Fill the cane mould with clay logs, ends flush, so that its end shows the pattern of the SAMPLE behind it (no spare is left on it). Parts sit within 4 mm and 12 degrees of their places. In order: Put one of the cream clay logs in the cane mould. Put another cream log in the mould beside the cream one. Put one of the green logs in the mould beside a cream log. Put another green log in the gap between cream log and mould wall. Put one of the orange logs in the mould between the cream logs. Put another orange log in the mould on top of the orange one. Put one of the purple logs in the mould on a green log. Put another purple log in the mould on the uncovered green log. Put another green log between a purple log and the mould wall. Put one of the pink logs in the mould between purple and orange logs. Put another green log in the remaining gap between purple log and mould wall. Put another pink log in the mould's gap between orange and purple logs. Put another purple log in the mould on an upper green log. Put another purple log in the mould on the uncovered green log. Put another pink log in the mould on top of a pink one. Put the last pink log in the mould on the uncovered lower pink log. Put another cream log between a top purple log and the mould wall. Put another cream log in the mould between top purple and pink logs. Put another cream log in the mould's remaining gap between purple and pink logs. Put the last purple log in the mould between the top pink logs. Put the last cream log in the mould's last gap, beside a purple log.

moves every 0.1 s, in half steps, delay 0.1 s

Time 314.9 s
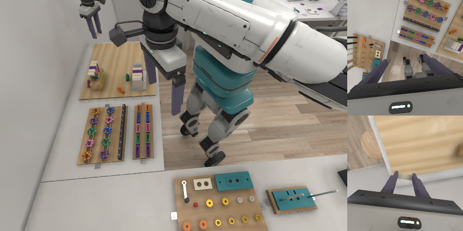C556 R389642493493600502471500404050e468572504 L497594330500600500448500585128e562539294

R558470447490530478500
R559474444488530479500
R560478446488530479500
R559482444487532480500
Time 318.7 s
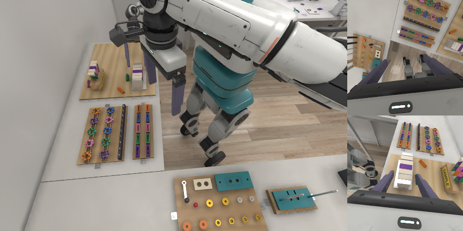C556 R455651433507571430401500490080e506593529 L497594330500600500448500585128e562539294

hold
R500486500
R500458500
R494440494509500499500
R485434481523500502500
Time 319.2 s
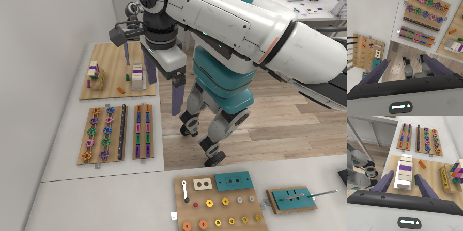C556 R455647433507571430401500490081e507593529 L497594330500600500448500585128e562539294

R473442467533500502500
R465454458535500503500
R456466452537500505500
R453476447537500505500
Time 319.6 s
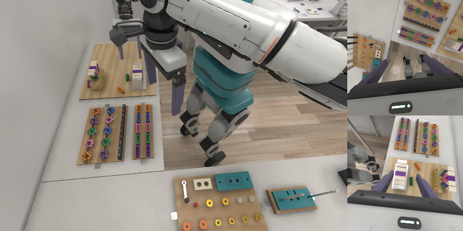C556 R450634426506585447400500490081e489583523 L497594330500600500448500585128e562539294

R452484445535500503500e399424402
R454490444535500503500e412428393
R452492445537500505500e425434379
R454498444537500505500
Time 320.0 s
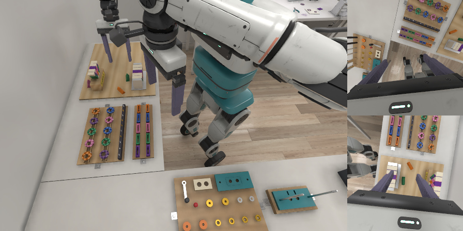C556 R439630415503596472400501490081e467568502 L497594330500600500448500585128e562539295

R456504448532500505500
R464512452527500504500
R475512469517500503500
R488506486
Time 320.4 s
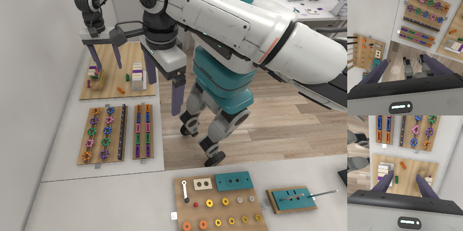C556 R430631403501600497400501490081e456559475 L497594329500600500448500585128e562539295

hold
hold
hold
hold
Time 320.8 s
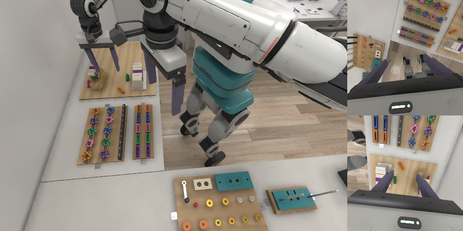C556 R428632401500600500400500491081e455558471 L497594330500600500448500585128e562539295

hold
hold
hold
hold
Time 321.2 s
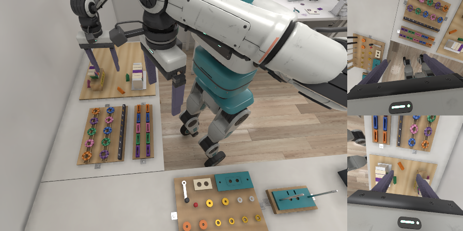C556 R428632401500600500400500490081e456558471 L497594330500600500448500585128e562539294

hold
hold
hold
hold
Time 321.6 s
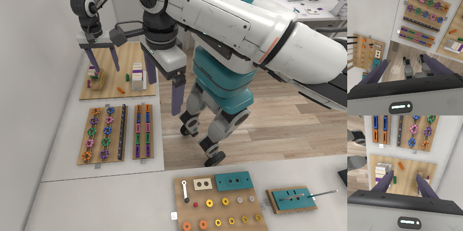C556 R428632401500600500400500490081e456558471 L497594330500600500448500585128e562539294

done
